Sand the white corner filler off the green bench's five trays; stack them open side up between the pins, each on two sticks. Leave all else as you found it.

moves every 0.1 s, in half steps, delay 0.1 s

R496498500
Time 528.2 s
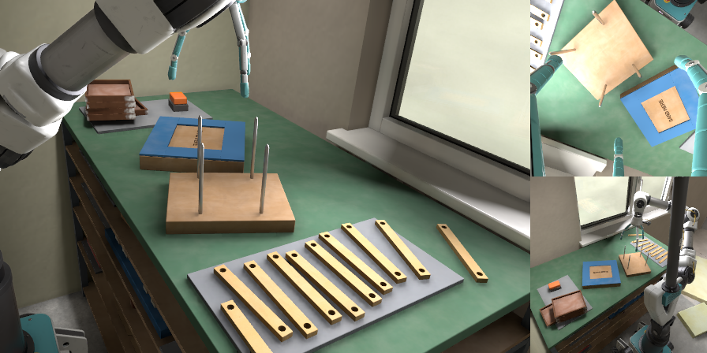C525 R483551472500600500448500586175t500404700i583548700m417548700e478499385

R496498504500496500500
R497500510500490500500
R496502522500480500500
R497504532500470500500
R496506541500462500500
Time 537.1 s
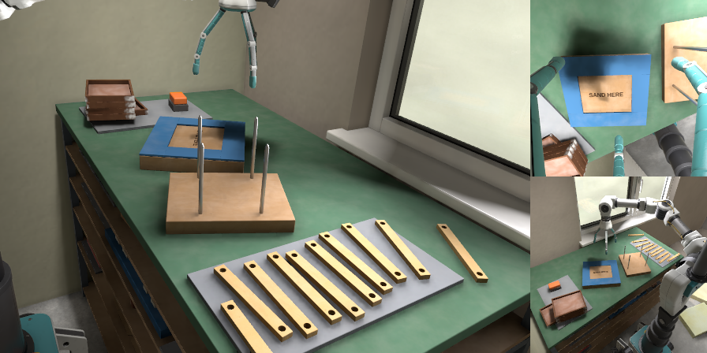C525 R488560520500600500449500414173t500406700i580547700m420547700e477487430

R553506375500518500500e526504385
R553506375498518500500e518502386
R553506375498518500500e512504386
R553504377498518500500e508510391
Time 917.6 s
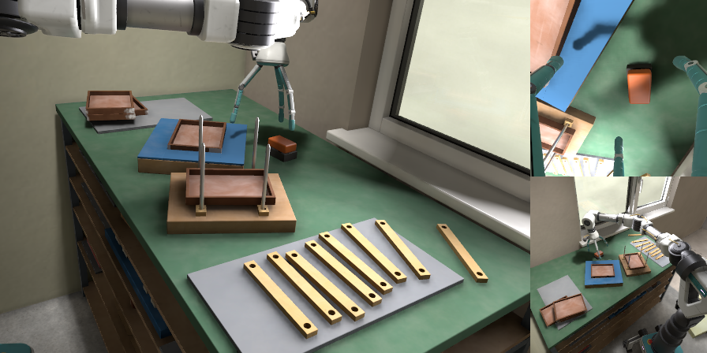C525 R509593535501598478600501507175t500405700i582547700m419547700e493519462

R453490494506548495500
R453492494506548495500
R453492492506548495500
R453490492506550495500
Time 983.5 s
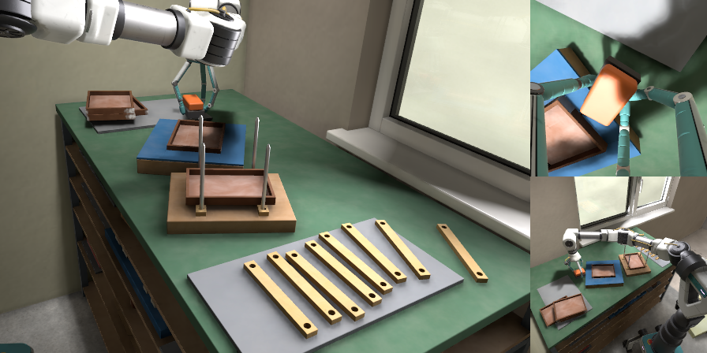C525 R458602572497600491589507546036t500458699i505514694m495514694e474534490

hold
R487496489496494496500
R466498475485484491500
R452498454479476488500
R454496436479478488500
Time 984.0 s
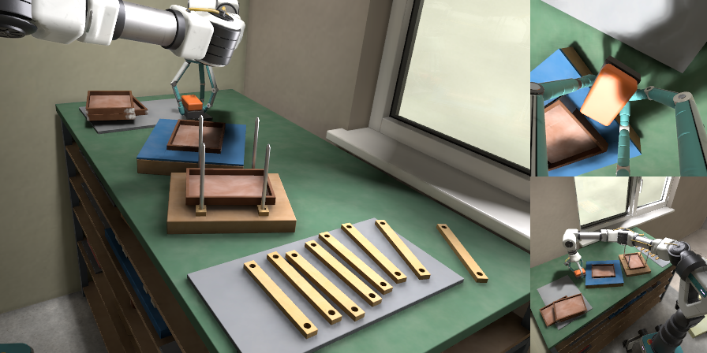C525 R457602571499599488588507548036t500458699i506514694m495514693e474534491

R496498438485486491500
R555502461
R560504497
R505498530
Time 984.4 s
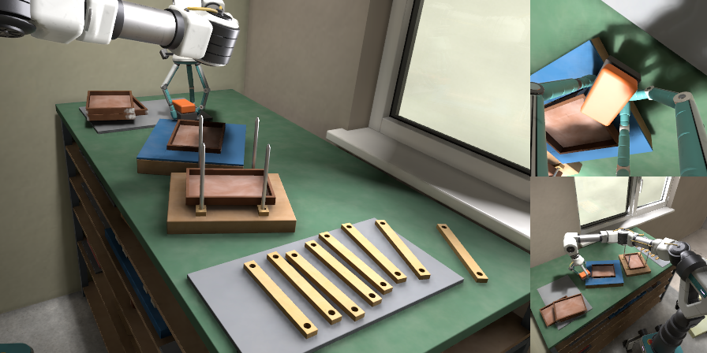C525 R455602562506598480583506556036t500458699i506515694m496514693e474534490

R456492524
R439490491
R485494465
R551500467
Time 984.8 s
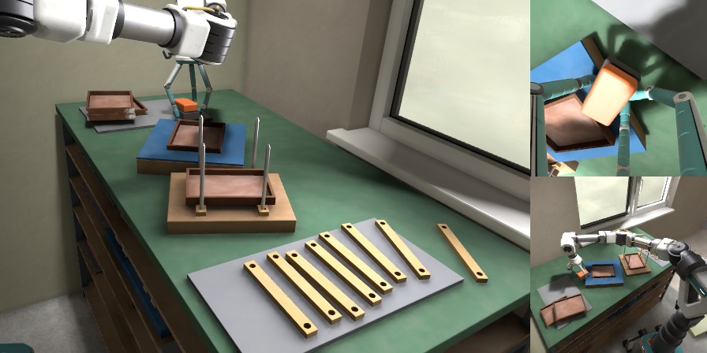C525 R453603565506597478583507556036t500458699i506514694m496514693e471534493

R558502499
R507500530
R456494524
R441490491e487514509
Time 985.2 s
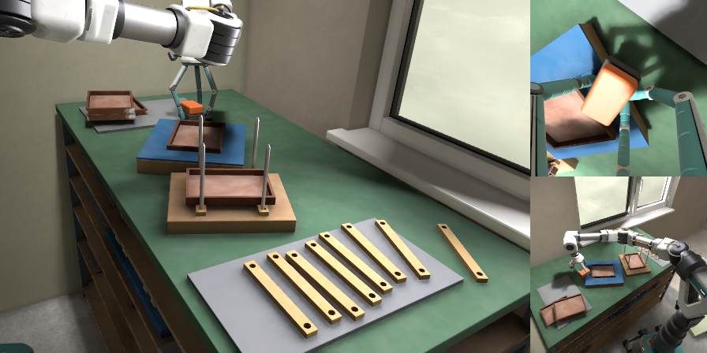C525 R459603563506598479583507555036t500458699i506514694m496514693e474533491

R485494465
R551500467
R558502499
R507500530
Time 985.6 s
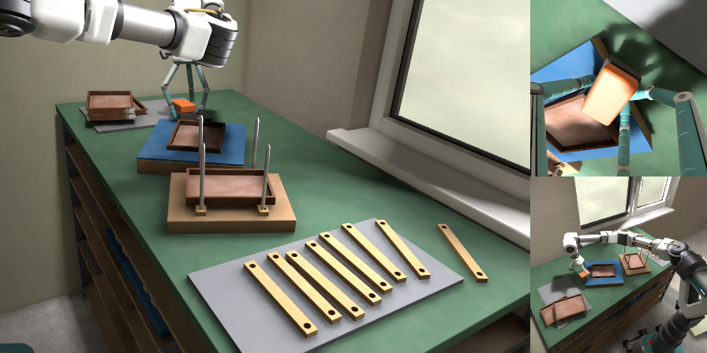C525 R455602562506598479583507556036t500458699i506514694m496514693e474535490

R456494524
R441490491
R485494465
R553500467
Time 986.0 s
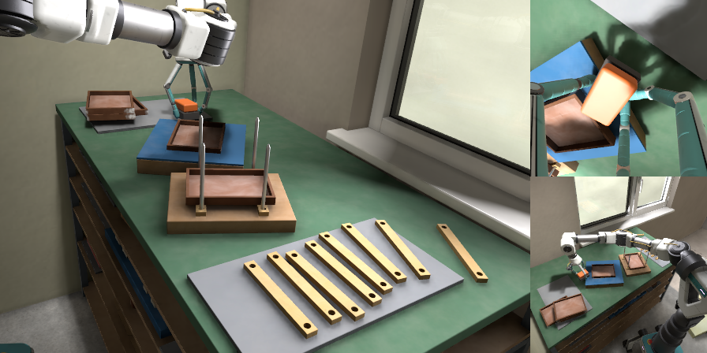C525 R453603565506597479583507556036t500458699i506514694m496514693e471535493

R558502499
R507500530
R454494524
R439490491
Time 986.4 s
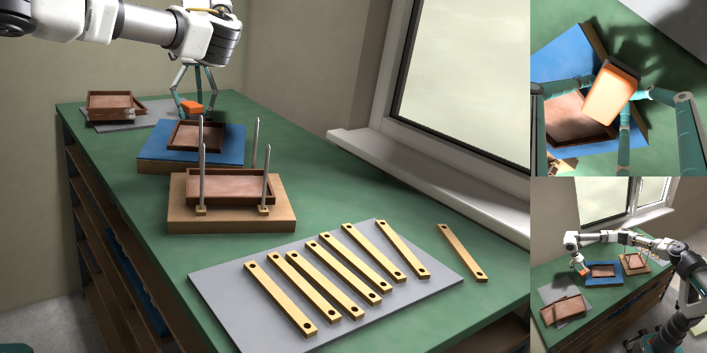C525 R459603563506598479583507555036t500458699i506514694m496514693e473534491

R485494465
R553500467i499482496m501474495
R558502499
R506500528
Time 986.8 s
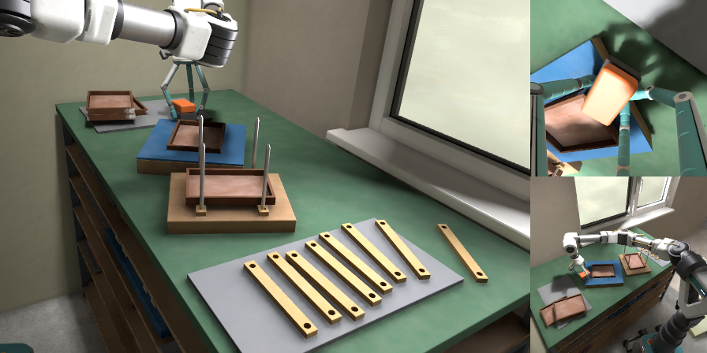C525 R455602562506598480583506556036t500458699i506514694m496514693e474534490

R454494524
R441488491
R485494467
R553500467
